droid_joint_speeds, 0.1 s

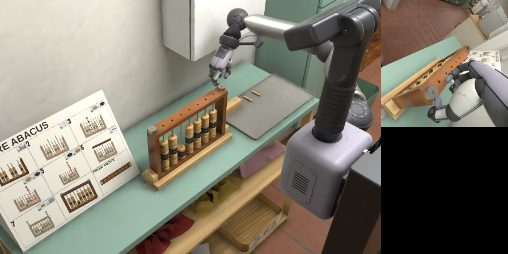R joints 105 51 87 84 -48 -83 -64, 491 -127 240, 0 0 -100, -15 99 0, 20, tips 13 16 91, 14 62 92, 5 37 62, -8 34 55. Torso joints 721. Base. Camera -277 762 1086, 54 -52 -66, -70 -71 0

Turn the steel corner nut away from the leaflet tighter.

[-0.06, 0.03, -0.03, 0.04, -0.02, 0.07, -0.05, 0.75, 0.000, 0.000, 0.000, 0.000, 0.000, 0.000, 0.000, 0.000, 0.000, 0.000, 0.000, 0.000, 0.000, 0.000, 0.000, 0.00]
